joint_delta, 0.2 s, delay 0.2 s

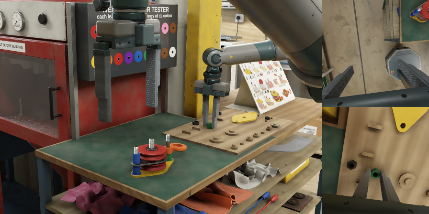R joints 84 50 -93 94 -95 83 -47, 636 -337 30, 0 0 -100, -100 -3 0, 27. L joints -10 116 23 125 118 -85 42, 408 418 282, 0 0 -100, 0 -100 0, 128. Torso joints 732. Base. Camera -68 985 474, 56 -79 -25, -81 -58 2

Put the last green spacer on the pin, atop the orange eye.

R514502506504511517500488 B500500500
